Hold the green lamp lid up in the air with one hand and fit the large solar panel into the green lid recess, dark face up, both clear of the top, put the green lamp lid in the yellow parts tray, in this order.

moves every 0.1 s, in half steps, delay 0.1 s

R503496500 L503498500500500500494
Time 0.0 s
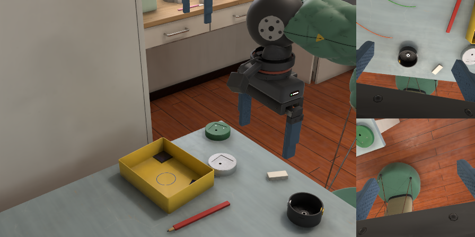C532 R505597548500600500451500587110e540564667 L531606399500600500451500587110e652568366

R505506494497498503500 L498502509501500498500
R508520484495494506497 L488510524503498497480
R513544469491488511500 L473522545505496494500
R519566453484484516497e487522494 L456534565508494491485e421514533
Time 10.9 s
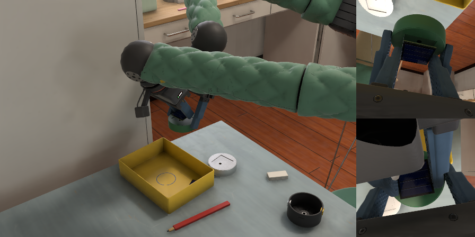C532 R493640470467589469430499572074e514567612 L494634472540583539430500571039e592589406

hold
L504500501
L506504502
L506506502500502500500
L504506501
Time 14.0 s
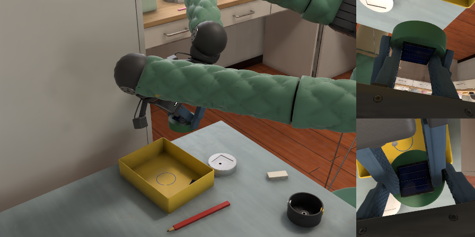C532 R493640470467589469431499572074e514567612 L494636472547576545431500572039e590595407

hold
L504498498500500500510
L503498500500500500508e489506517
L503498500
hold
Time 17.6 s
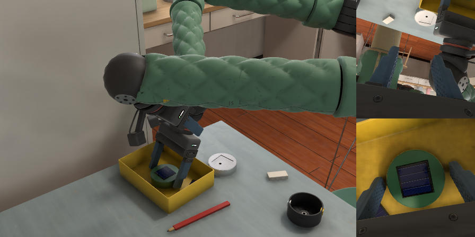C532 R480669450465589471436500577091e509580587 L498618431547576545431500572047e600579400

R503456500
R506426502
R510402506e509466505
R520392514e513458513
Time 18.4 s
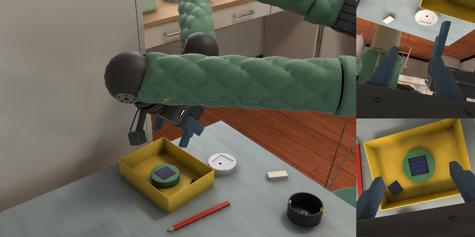C532 R485640454465589471436500577091e513567594 L498618431547576545431500572047e600579400

hold
hold
hold
hold
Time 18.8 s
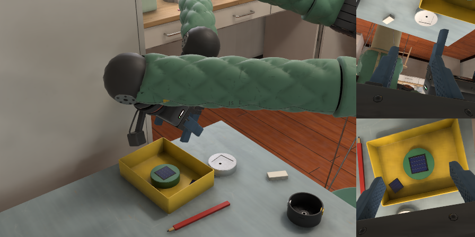C532 R486638454465589471436500577091e513566595 L498618431547576545431500572047e600579400

hold
hold
hold
hold
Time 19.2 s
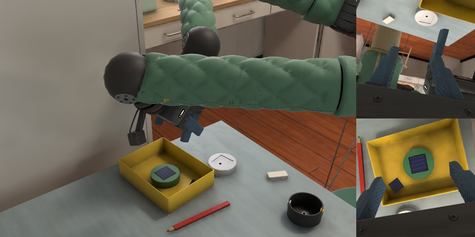C532 R486637454465589471436500577091e513566595 L498618431547576545431500572047e600579400

hold
hold
hold
hold
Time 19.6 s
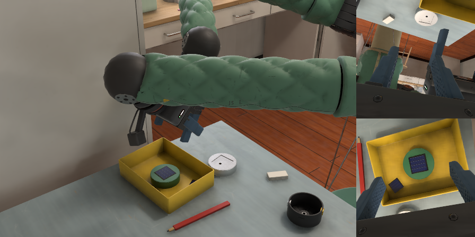C532 R486638454465589471436500577091e513566595 L498618431547576545431500572047e600579400

done
